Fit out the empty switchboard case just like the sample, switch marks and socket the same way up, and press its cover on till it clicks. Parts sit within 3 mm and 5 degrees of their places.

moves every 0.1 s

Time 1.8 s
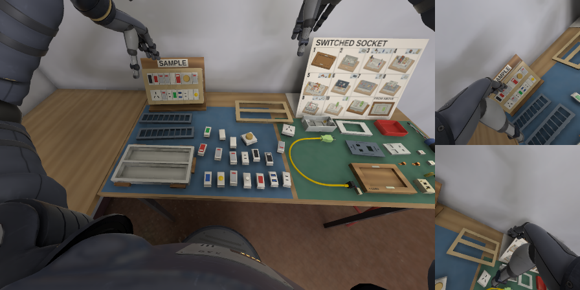C553 R549537364500600500523500597096t515488623i521606624m504606625r487607622l472604602e594528289 L441551363500600500477500403096t515512623i521394624m504394625r487393622l472396602e379548304

hold
R500498500 L500498500
R500494500e500494500 L500494500e500494500
R500489500e501489500 L500489500e500488500
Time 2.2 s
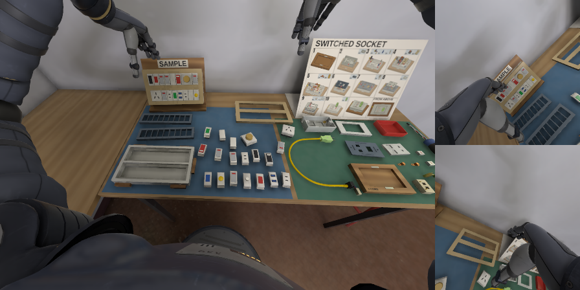C553 R549537364500600500523500597096t515488623i521606624m504606625r487607622l472604602e593528289 L441551363500600500477500403096t515512623i521394624m504394625r487393622l472396602e379549304

R500483499e501483500 L500483499e499483499
R500479499e500479500 L500479499e500479500
R500474499e499475500 L500474500e501476501
R500472500e498474500 L500472500e502475502
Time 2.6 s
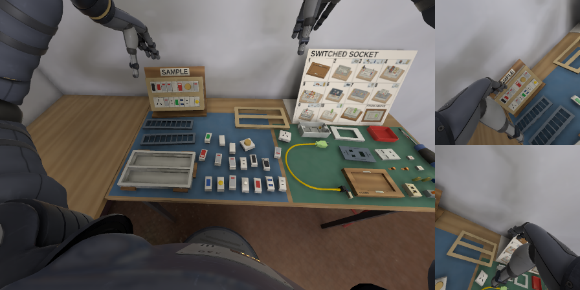C553 R549536364500600500523500597096t515488623i521606624m504606625r487607622l472604602e593529289 L441550363500600500477500403096t515512623i521394624m504394625r487393622l472396602e379549304

R500475500e499476500 L500474500e501477501
R500476500e499477500 L500476500e501477501
R501479500e500479500 L501479500e500479500
R500479500e500479500 L501479499e500479500
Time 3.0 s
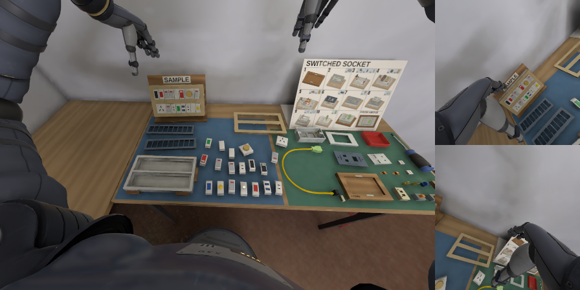C553 R549535364500600500523500597096t515488623i521606624m504606625r487607622l472604602e593527289 L442549363500600500477500403096t515512623i521394624m504394625r487393622l472396602e380549305

R500479500e500479500 L500479499e500479500
R500479500e500479500 L500479500e499479499
R500479499e500480500 L500480500e500479500
R500480499e501480500 L500480500e500480500
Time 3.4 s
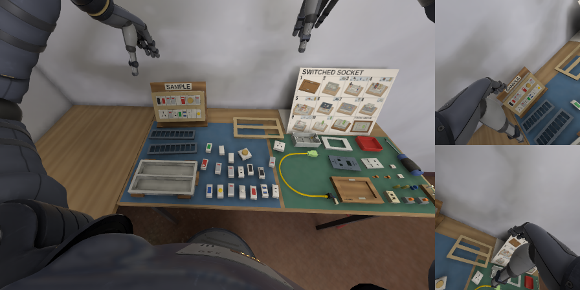C553 R549535364500600500523500597096t515488623i521606624m504606625r487607622l472604602e593526289 L442549363500600500477500403096t515512623i521394624m504394625r487393622l472396602e380547305

R500479500e500479500 L500478500e500479500
R501481500e501480500 L500480500e500480500
R500480500e500479500 L500480500e500479500
R500479500e500479500 L500480500e500479500
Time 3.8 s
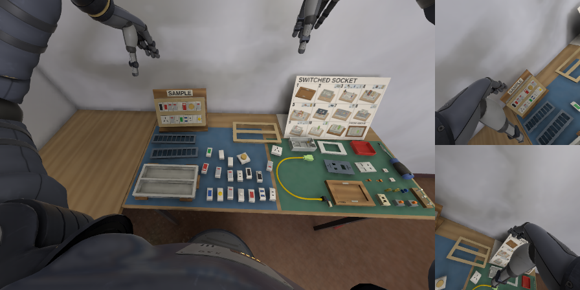C553 R549536364500600500523500597096t515488623i521606624m504606625r487607622l472604602e593528289 L441550363500600500477500403096t515512623i521394624m504394625r487393622l472396602e380549305

R500478500e500479500 L500479499e500479500
R500478500e500479500 L500478499e500479500
R500480500e501480500 L500480500e499479499
R500485499e503482500 L500484500e498480498
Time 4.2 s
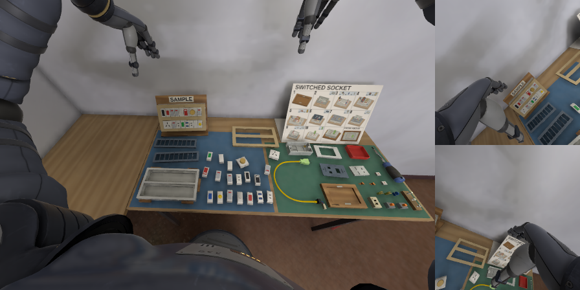C553 R549536364500600500523500597096t515488623i521606624m504606625r487607622l472604602e593528289 L441550363500600500477500403096t515512623i521394624m504394625r487393622l472396602e380549305

R500491499e502488500 L500490500e498486498
R500496500
hold
hold
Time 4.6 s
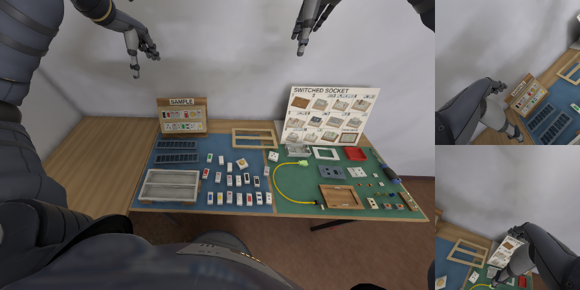C553 R549537364500600500523500597096t515488623i521606624m504606625r487607622l472604602e593528289 L441551363500600500477500403096t515512623i521394624m504394625r487393622l472396602e379548304

hold
hold
hold
Lr500502500
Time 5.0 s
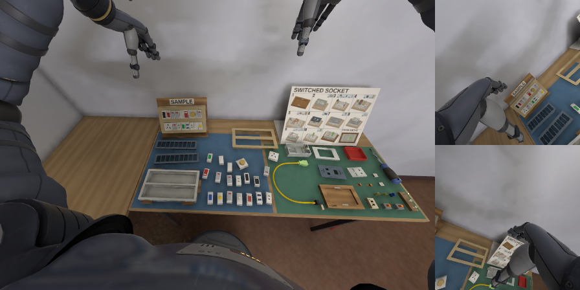C553 R549537364500600500523500597096t515488623i521606624m504606625r487607622l472604602e593528289 L441551363500600500477500403096t515512623i521394624m504394625r487393622l472396602e379548304

Li501500500m501500500r500520501l501508504
Li502500500r501551487l503537506
Li502500500m502500500r502562457l507561486
Lr502541448l506552460
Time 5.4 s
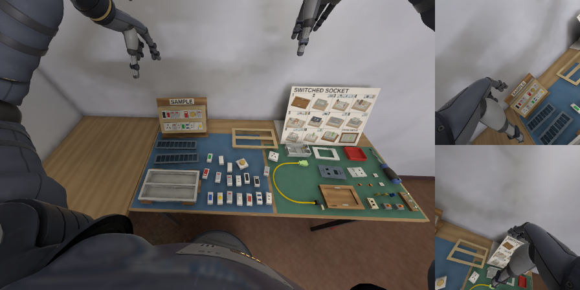C553 R549537364500600500523500597096t515488623i521606624m504606625r487607622l472604602e593528289 L441551363500600500477500403096t515512623i523395624m506394625r489456593l477450599e379548304

Ll504525456
Lr501500485l500503475
Lr500500495l500500492
R502501498 L500502499500501500500t500496501i501507501m500504500r500500497l500500495
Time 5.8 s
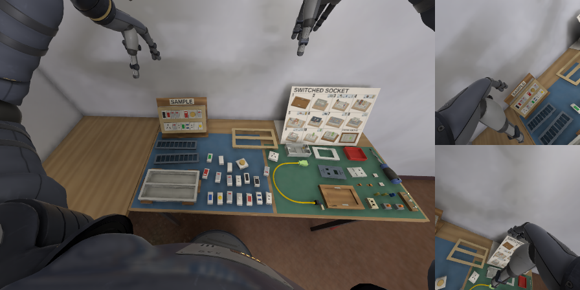C553 R549537364500600500523500597096t515488623i521606624m504606625r487607622l472604602e593528289 L441551363500600500477500403096t515512623i523395624m506394625r490460567l478461563e379548304

R510505489500501500500 L500515497500506500500t500488501i501515501m500512500
R520510478500502500500 L500530495500512500500i500514501m500512500
R531515467500503500500 L500546493500519500500t500487500i500511500m500512500
R538518459500503500500 L501556491500523500500t500488500i500511500m500512500
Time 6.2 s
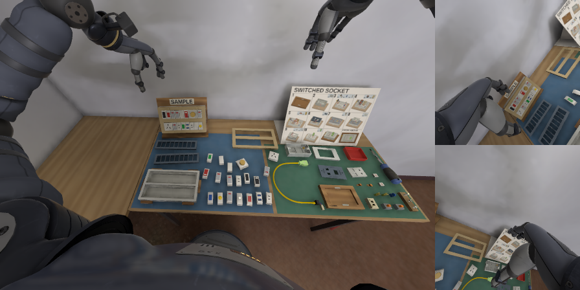C553 R559542353500600500526500597096t515488623i521606624m504606625r487607622l472604602e603531283 L441566361500600500457500410072t515497624i524412626m506409625r490460566l478461560e374553298

R541520455500504500500 L501562489500525500500t500487500i500511500m500512500
R541520455499504500500 L500563489500525500500t500487500i500511500m500512500
R541521455499504500500 L500563490500525499500t500489500i500512500m500512500
R541521456499504500500 L500564491500526499500t500490500i500506500m500511500
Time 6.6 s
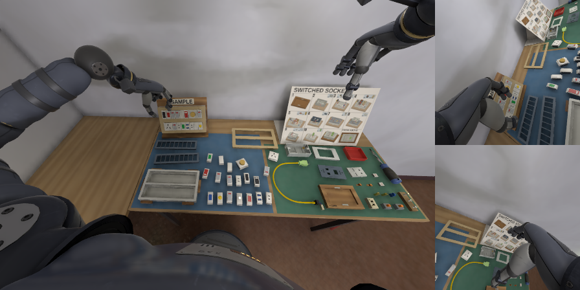C553 R576551334500600501532499595096t515488623i521606624m504606625r487607622l472604602e620539265 L442593357500600500427500431041t515482624i524427626m506425625r490460566l478461560e368558287

R541521456499503500500 L499564491500526500500t500497500i500505500m500505500
R541521456499503500500 L499564491500525500500t500498500m500504500
R541520455500504500500 L500563491500525500500t500501500m500501500e503512503
R541520455500504500500 L500562491501526500500t500495499i500503499m500503499r500500499l501500499
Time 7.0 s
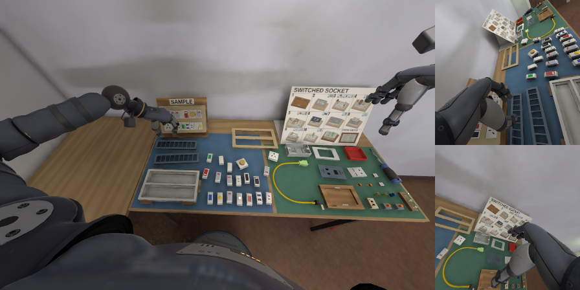C553 R594560315500600501537499593096t515488623i521606624m504606625r487607622l472604602e631546239 L441621353500600499407500463034t515479624i524430626m506430625r490460566l478461560e367563286

R541521455499504500500 L500560491501525500500t500497500i500500499m500501500r500499500l501500500
R541521456499504500500 L500557491500523500500t500495499i500502499m500503499l501500499
R541521456499504500500 L500546493500518500500t500491498i499504499m500505498r500500497l500499498
R541520456500504500500 L500534495501513500500t500501500i500499500m500499500r500501500l500499500
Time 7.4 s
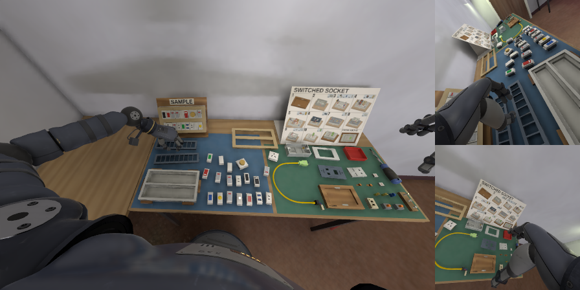C553 R611569296500600500542500591096t515488623i521606624m504606625r487607622l472604602e631549208 L441643350500600499400500492023t515471623i523434624m506434624r490460564l479461558e372572290

R539519457500504500500 L500518498501507500500i500497501r500500501l500500501
R535517461500503500500e478500443 L499506499
R527514470500502500500e481502460
R519510479500502500500
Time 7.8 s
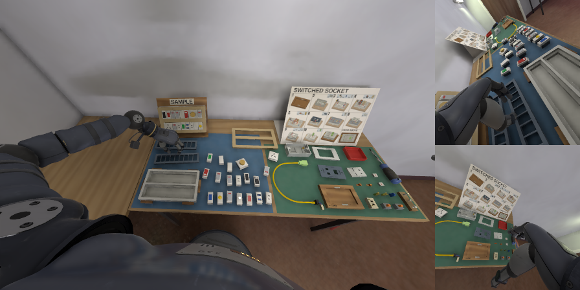C553 R624576282500600500545500589096t515488623i521606624m504606625r487607622l472604602e622549184 L441646350500600500400500496031t515476624i524430625m506430625r490460566l479461560e373574291

R510505489
R504502497
hold
hold
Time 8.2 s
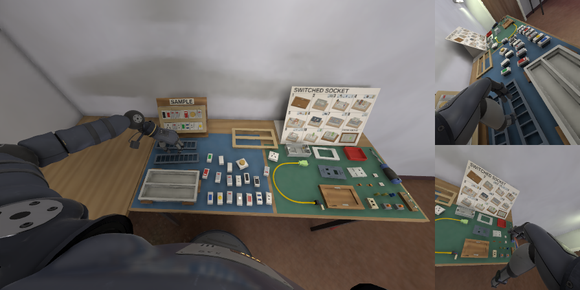C553 R626577280500600500546500589096t515488623i521606624m504606625r487607622l472604602e620549180 L441646349500600500400500496031t515476624i524430625m506430625r490460566l479461560e373574291

L501511500
L501523500
L501530499
L500530500e507510504
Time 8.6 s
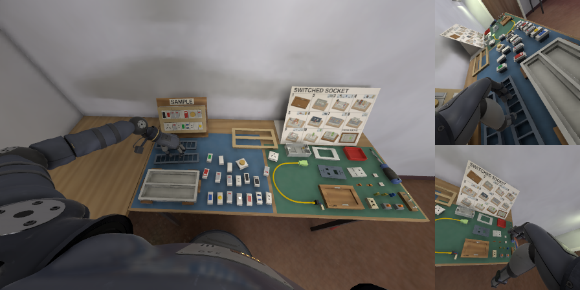C553 R626577280500600500546500589096t515488623i521606624m504606625r487607622l472604602e620549180 L442655349500600500400500496031t515476624i524430625m506430625r490460566l479461560e375578292

L501525500
L500517500
L500508500
L499504499
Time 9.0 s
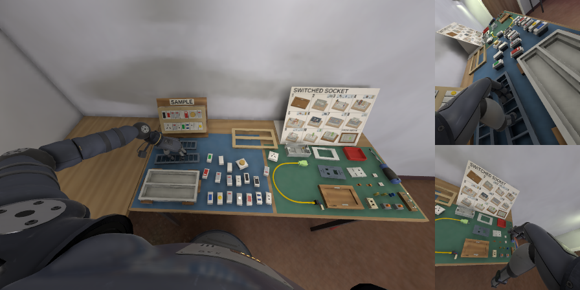C553 R626577280500600500546500589096t515488623i521606624m504606625r487607622l472604602e620549180 L442661350501600501400501496030t515476624i524430625m506432624r490460566l479461560e377581293

Lt500500501m500497502
hold
Lt500497501i500504500
L498504499t500494500i500505500m500497501
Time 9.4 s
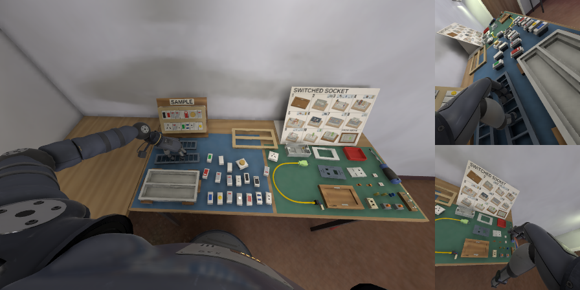C553 R626577280500600500546500589096t515488623i521606624m504606625r487607622l472604602e620549180 L442661350501600501400501496028t515475625i524432625m506432625r490460566l479461560e377581293

L497504499t500493500i500505500
Lt500494500i500501500
L498501499t500496499i500504499m500501500
L498488498t501486495i499510497m500507498r500500498l500500498
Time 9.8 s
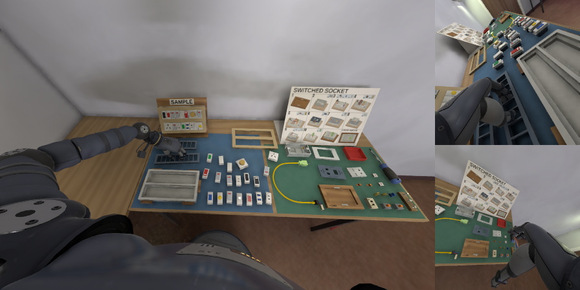C553 R626577280500600500546500589096t515488623i521606624m504606625r487607622l472604602e620549180 L441660350501600501400501496024t515470625i524432626m506431625r490460566l479461560e376580292

L499472496t502476491i498515496m500512496r500500497l501500497
L500458484500501500500t503473489i498516495m500513495r500500497
L500457466500503500500t503473489r500500497l501499497
L500471452500504500500r500500497
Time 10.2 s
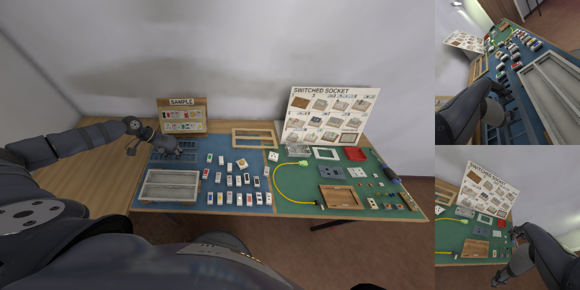C553 R626577280500600500546500589096t515488623i521606624m504606625r487607622l472604602e620549180 L441644340500600501400500498021t515469624i525434625m507433624r490460562l479460556e370572287

L501488446499505500500m499513495r500500497l500500498
L501498453499504500500r500500497l500500498
L500501467499503500500
L500502483r500499497l500499498
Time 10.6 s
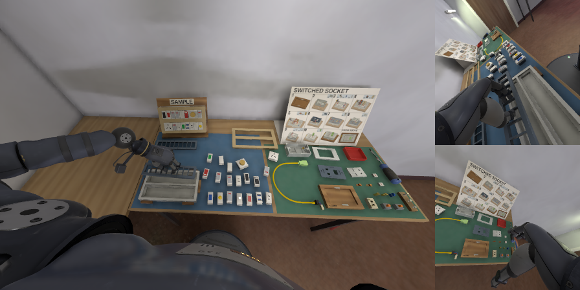C553 R626577280500600500546500589096t515488623i521606624m504606625r487607622l472604602e620549180 L441643323500600500400500503021t515469624i525434625m506433624r490460559l479460554e364563278

L500503494
L500502500
Lt504473489i497516495r500499499l500499499
hold
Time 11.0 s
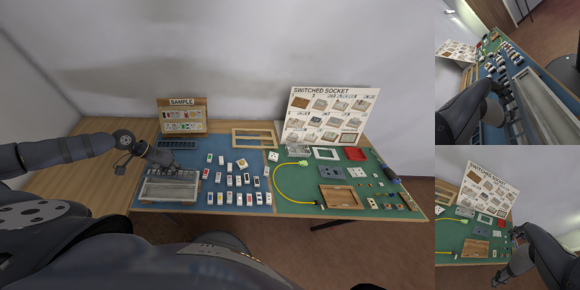C553 R626577280500600500546500589096t515488623i521606624m504606625r487607622l472604602e620549180 L441644321500600500400500504021t515469624i524434625m506433624r490459557l478459552e364563278

hold
L499508500498498500500r499499499
L499516500497497500500
L499521500496497500500
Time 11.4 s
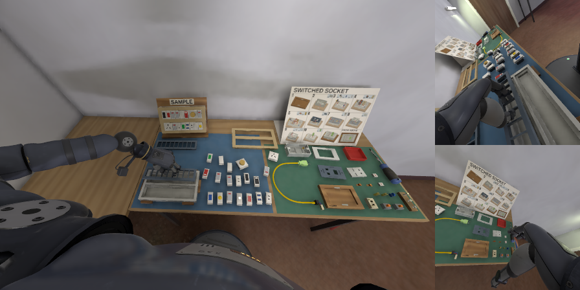C553 R626577280500600500546500589096t515488623i521606624m504606625r487607622l472604602e620549180 L441648322500600497400500501021t515469624i524434625m506433624r490458556l478458551e364565279

L499522501496498501500
L499517500
L501511500499500501500
L502506500499500500500
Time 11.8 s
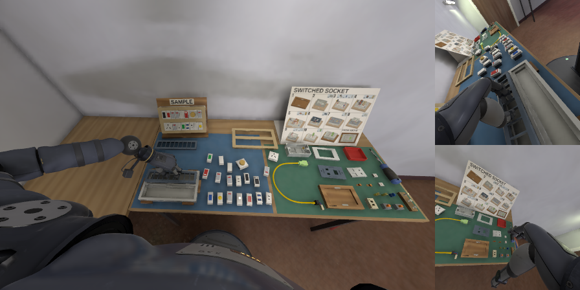C553 R626577280500600500546500589096t515488623i521606624m504606625r487607622l472604602e620549180 L441655322499600493400499500021t515469624i524434625m506433624r490458556l478458551e366569281

L504503499
L503502500500499498500
R500500500 L502502500501499496500
L501502502
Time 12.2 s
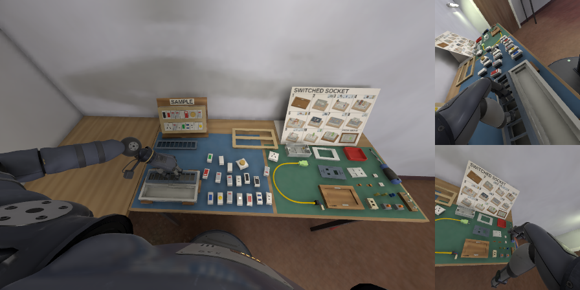C553 R626577280500600500546500589096t515488623i521606624m504606625r487607622l472604602e621549180 L442656322503600493400502499021t515471624i524435625m506434624r490458556l478458551e367570281

L501501505502500499500
L501502503506500499500
L501503500510500499500
L500504498508500500500
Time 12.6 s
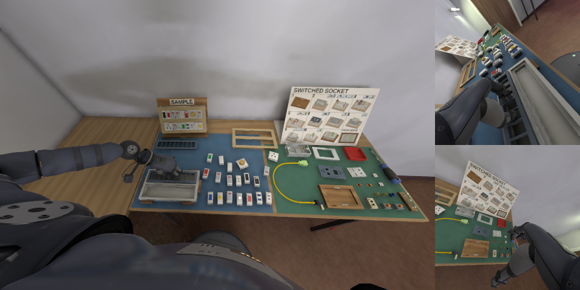C553 R626577280500600500546500589096t515488623i521606624m504606625r487607622l472604602e620549180 L442657322503600502400503500021t515471624i524435625m506434624r490458556l478458551e366569280

L500504498504500500500
hold
L500503501
hold
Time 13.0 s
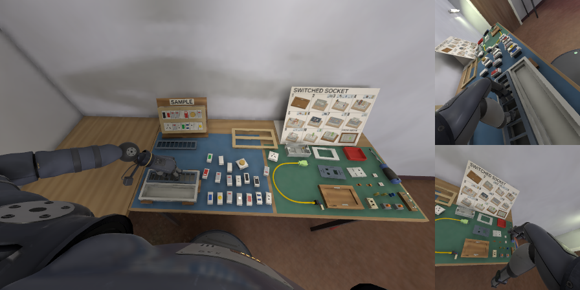C553 R626577280500600500546500589096t515488623i521606624m504606625r487607622l472604602e620549180 L441657322504600504400504500021t515471624i524435625m506434624r490458556l478458551e365569279

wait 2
L500502501t504478493i498510497m499508497
Lt501492498i499503499m500503499
L501501501t500501500i500499500m500499500
L501498501t500502500i500498500m500498500
L500485503500500502500t500503500i500497500m500497500
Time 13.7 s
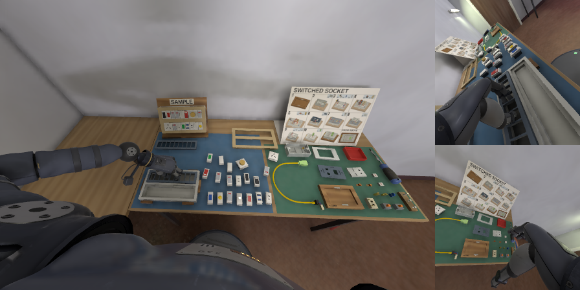C553 R626577280500600500546500589096t515488623i521606624m504606625r487607622l472604602e620549180 L442657322503600504400503500025t515473625i524434625m506433624r490458556l478458551e365569279

L500471509500500503500t500502500i500497500m500496500
L498468529499500503500t500503500m500498500r500501501l500501501
L495475550m500500501r500503503l500502504e510507520
L494487564498501500500i500499500r500501506l500501503e518517530
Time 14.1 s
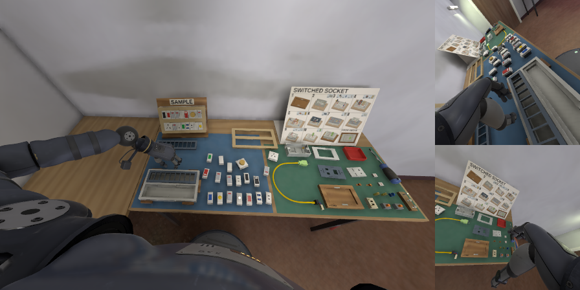C553 R626577280500600500546500589096t515488623i521606624m504606625r487607622l472604602e620549180 L440646334500600503400500500031t515476624i524431625m506430625r490459558l478460553e366567283

L493496569r500501505l501502504
L494500567499501500500l501502503
L494500562499501500500r500500502l501501503
L495501550r500500502
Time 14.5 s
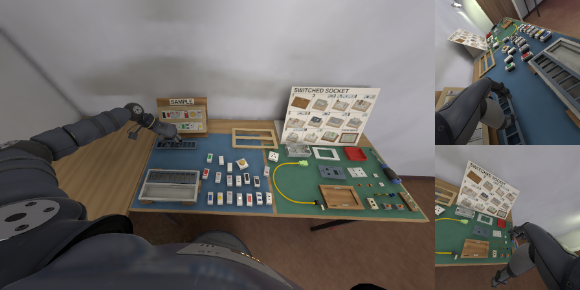C553 R626577280500600500546500589096t515488623i521606624m504606625r487607622l472604602e620549180 L438644361501600500400501502031t515476624i524430625m506431625r490460563l478462557e379577297

L496503537500500501500r500500502
L498503520500500501500r500500502l500500501
Ll500500501
Lm500499500
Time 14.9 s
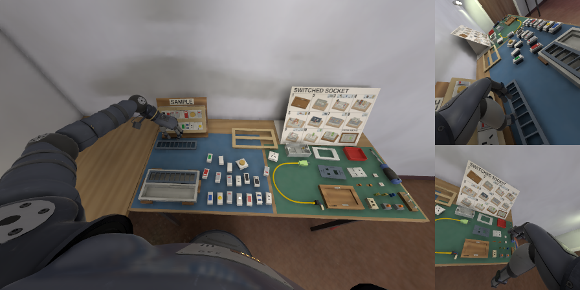C553 R626577280500600500546500589096t515488623i521606624m504606625r487607622l472604602e620549180 L437645371500600500400500502031t515476624i524430625m506431625r490460565l478462559e386580304

L499500499r500500501
hold
hold
L500512500
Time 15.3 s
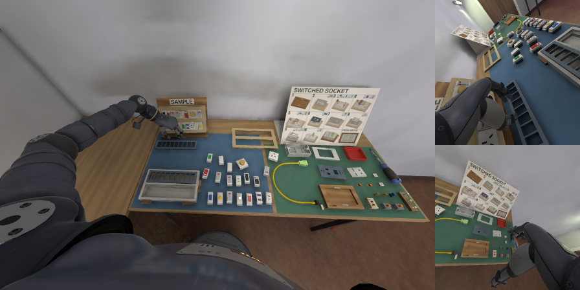C553 R626577280500600500546500589096t515488623i521606624m504606625r487607622l472604602e620549180 L437645372500600500400500502032t515476624i524430625m506430625r490460566l478461559e386580304

L500524500
L501532500e509510503
L501531500
L500525500
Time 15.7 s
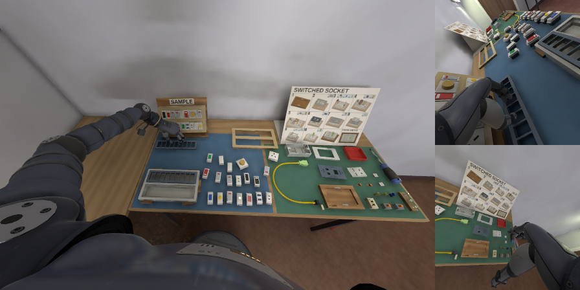C553 R626577280500600500546500589096t515488623i521606624m504606625r487607622l472604602e620549180 L437655372500600500400500502032t515476624i524430625m506430625r490460566l478461559e389584305

L500518500
L500509500
hold
hold
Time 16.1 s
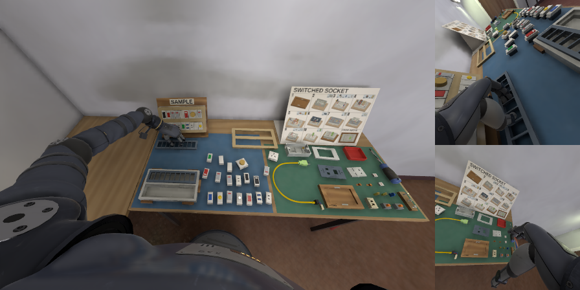C553 R626577280500600500546500589096t515488623i521606624m504606625r487607622l472604602e620549180 L437660372501600501400501501030t515476624i524430625m506432624r490460566l478461559e391586306

hold
L498505499t500495500i500505500
L497504498
Lt500495500i500505500
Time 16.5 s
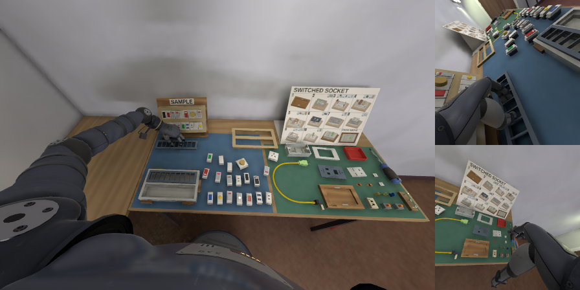C553 R626577280500600500546500589096t515488623i521606624m504606625r487607622l472604602e620549180 L437660372501600501400501501026t515472624i524432626m506432624r490460566l478461559e391586305

L498502499t500496500i500500499
L498491498t500501500i500502500
L499476496t501491497i499508498m500504499r500499499
L501462485t502480493i498513497m500509497r500500497l501499498
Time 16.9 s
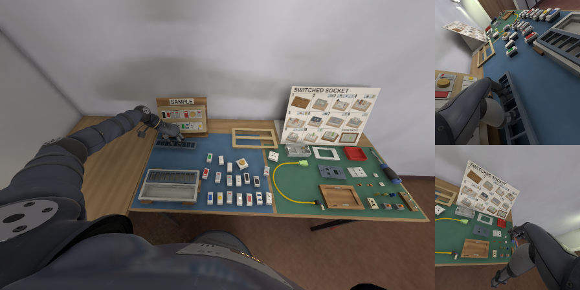C553 R626577280500600500546500589096t515488623i521606624m504606625r487607622l472604602e620549180 L437656371500600500400500502024t515471624i524433626m506431625r490460566l478461559e388584304

L503459470t503472489i498516495m500512495l501499497
L504470454t503474490r500500497
L506483445500501500500m499511496r500500497l501499498e468477469
L506494440r500500497l501499498e472477469
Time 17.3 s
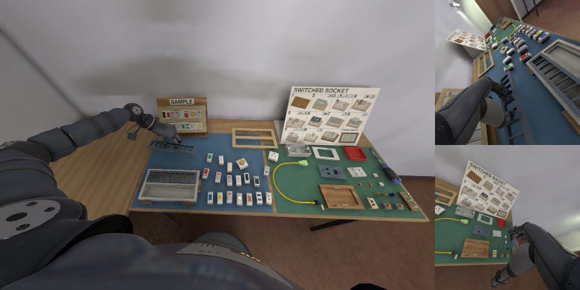C553 R626577280500600500546500589096t515488623i521606624m504606625r487607622l472604602e620549180 L438643354500600501400500502020t514469624i524434626m506433624r490460562l479460556e374574293

L506498440r500500497l500500498e476477470
L506501443499501500500t504475490i497516495m500509497r500500497l500500498
L506500448
L505500459r500499498l500499498
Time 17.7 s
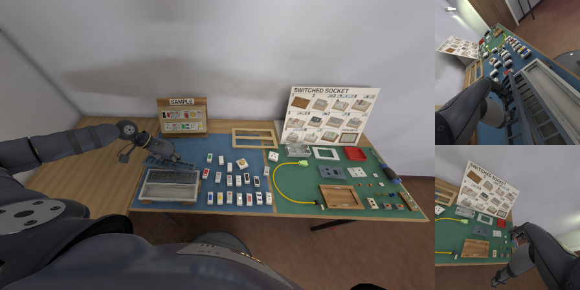C553 R626577280500600500546500589096t515488623i521606624m504606625r487607622l472604602e620549180 L441643330499600501400499503020t514468623i524433626m506434624r490460559l479460553e366565281

L503501471
L501502485
L500502495499501499500t504476491r500499499l500499499
hold
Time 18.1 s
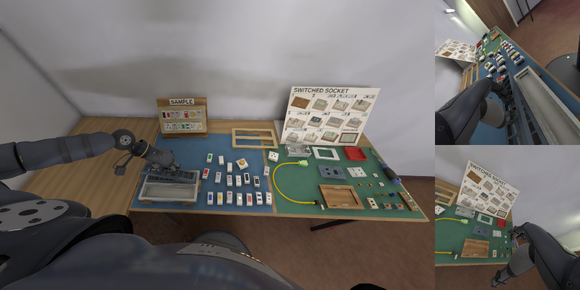C553 R626577280500600500546500589096t515488623i521606624m504606625r487607622l472604602e620549180 L441644322500600500400500504020t514468623i524433626m506434624r490459557l478459552e364563278

L500501501
Li498517494r499499499
hold
hold
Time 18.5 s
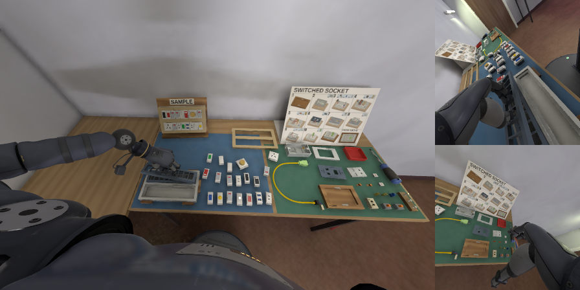C553 R626577280500600500546500589096t515488623i521606624m504606625r487607622l472604602e620549180 L441644322500600500400500504020t514468623i524433626m506434624r490458556l478458551e364563278

L500500500
Le500504498
hold
Le499507495
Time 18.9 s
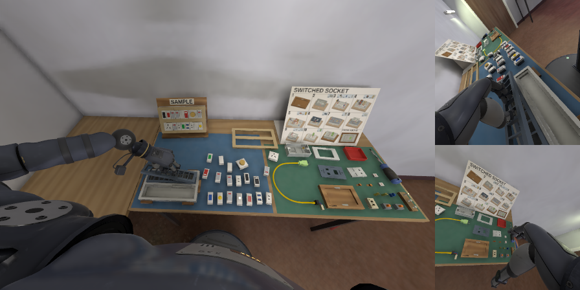C553 R626577280500600500546500589096t515488623i521606624m504606625r487607622l472604602e620549180 L441644322500600500400500504020t514468623i524434626m506434624r489458556l478458551e364564278

Le499509494
Le500511494
Le500510494
Lt505475490r500499499e500510494
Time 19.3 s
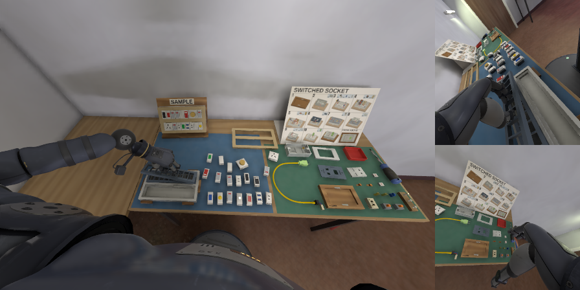C553 R626577280500600500546500589096t515488623i521606624m504606625r487607622l472604602e620549180 L441644322500600500400500504020t514468623i524434626m506434624r489458556l478458551e364568275

Le501512494
Le501515492
Le502517491
Le503520490
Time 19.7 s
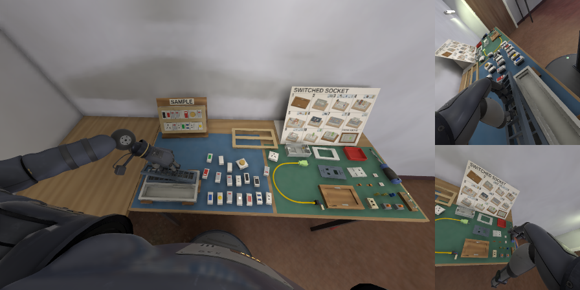C553 R626577280500600500546500589096t515488623i521606624m504606625r487607622l472604602e620549180 L441644322500600500400500504020t515468623i524433626m506434624r490457556l478458551e364574272

Le504523488
Le506527487
Le509530486
Le512532486
